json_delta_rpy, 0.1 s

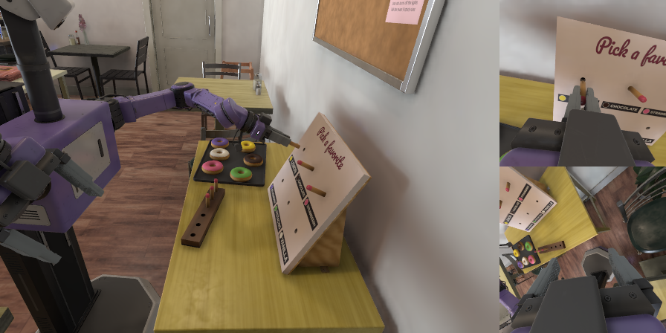R 339 -394 372, 36 31 -88, -20 -89 -40, 94. L 689 183 255, 90 9 -42, 10 -99 0, 12. Camera 594 -702 658, -2 87 -50, 100 5 5

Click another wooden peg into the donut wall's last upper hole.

{"left": {"position": {"x": 4.0, "y": 0.3, "z": -2.5}, "grip": 0.01}}
